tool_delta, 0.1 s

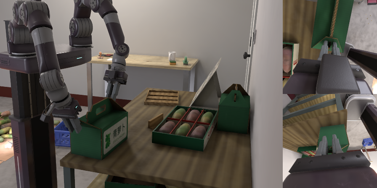R -238 451 1125, 24 90 36, -92 8 38, 19. L -128 406 1383, -20 86 -46, -92 -1 38, 17. Base. Camera 599, 0 27 96, 100 -2 0

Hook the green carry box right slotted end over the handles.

R478498488499501500500 L500500500500500500500 B500500500
